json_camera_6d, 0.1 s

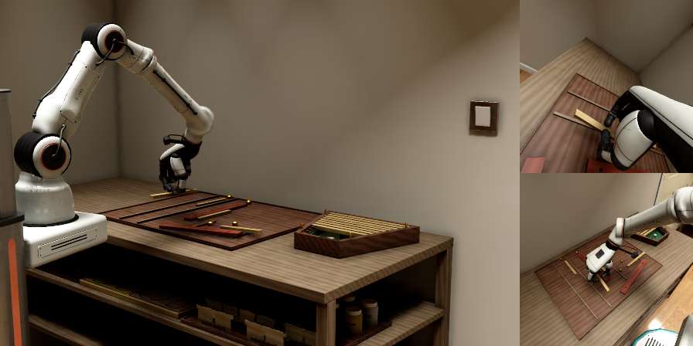R -286 69 2456, -1 98 20, -60 -16 78, 0, tips 25 51 154, 26 81 157, 9 64 89, -14 60 80, -31 59 73. Base. Camera 1414, 0 -98 -18
{"arm": {"position": [-0.286, 0.069, 2.456], "rotation": [-0.800, 0.107, -0.591, -0.600, -0.164, 0.783], "gripper": 0.000, "thumb": [0.025, 0.051, 0.154], "index": [0.026, 0.081, 0.157], "middle": [0.009, 0.064, 0.089], "ring": [-0.014, 0.060, 0.080], "little": [-0.031, 0.059, 0.073]}, "base": [0.000, 0.000, 0.000]}

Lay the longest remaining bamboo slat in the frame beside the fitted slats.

{"arm": {"position": [-0.242, 0.066, 2.427], "rotation": [-0.867, 0.086, -0.491, -0.498, -0.188, 0.847], "gripper": 0.000, "thumb": [0.025, 0.056, 0.152], "index": [0.026, 0.077, 0.155], "middle": [0.009, 0.064, 0.089], "ring": [-0.015, 0.061, 0.079], "little": [-0.030, 0.059, 0.073]}, "base": [0.000, 0.000, 0.000]}
